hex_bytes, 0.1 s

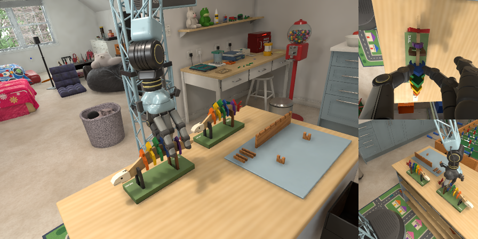R -96 389 654, 4 100 -6, 62 -7 -78, 15, tips 0 -21 175, 30 96 176, 0 18 177, -30 95 176. Camera 542, -4 44 90, 99 10 0

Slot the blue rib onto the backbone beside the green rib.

8037FC80F800800800FF7800800800800800800800800800800800800
